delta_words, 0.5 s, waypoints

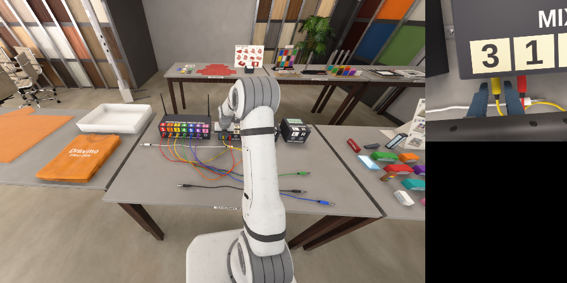R 69 590 679, 1 97 23, 100 0 -5, 24. Base. Camera 1490, 0 68 74, 100 0 0

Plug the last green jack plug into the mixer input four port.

R right 60 up 43 near 46 tipaway 1 cw 13 B500500500
